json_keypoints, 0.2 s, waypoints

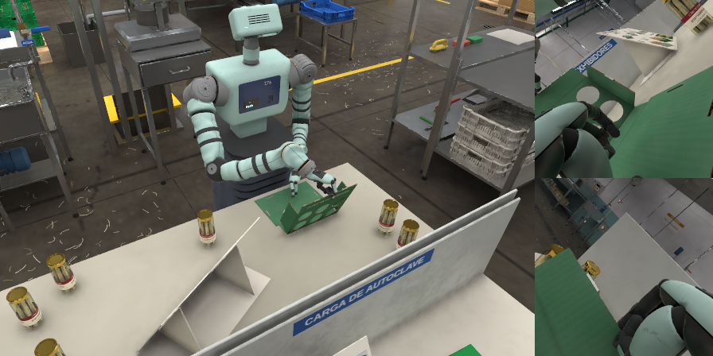R 588 4 199, 34 17 -92, 83 41 38, 0, tips 18 37 68, 14 40 105, 5 37 63. L 346 9 17, 40 -27 -88, -73 48 -48, 31, tips 13 -9 91, 13 -70 91, 5 -37 62. Base. Camera 1389 -705 1088, -69 39 -61, 50 87 0
{"right": {"points": [547.0, -16.6, 309.6, 580.0, 0.0, 195.0, 596.5, 8.2, 202.7], "thumb": [18.0, 36.9, 67.6], "index": [14.5, 40.2, 104.5], "middle": [5.1, 36.9, 62.5]}, "left": {"points": [298.1, 41.5, 122.4, 327.1, 21.6, 4.8, 364.8, -3.2, 29.6], "thumb": [12.8, -9.2, 91.3], "index": [12.6, -70.0, 91.3], "middle": [5.5, -36.5, 62.0]}, "base": [0.0, 0.0, 0.000]}

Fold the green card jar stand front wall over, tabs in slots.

{"right": {"points": [517.0, -22.0, 317.4, 546.8, -1.8, 202.5, 562.4, 8.2, 210.1], "thumb": [18.4, 37.2, 67.8], "index": [15.4, 34.8, 102.6], "middle": [5.1, 36.9, 62.4]}, "left": {"points": [296.9, 42.0, 117.9, 326.2, 22.2, 0.1, 365.6, -3.8, 26.8], "thumb": [14.3, -6.6, 91.0], "index": [12.5, -69.9, 91.3], "middle": [5.5, -36.5, 61.9]}}
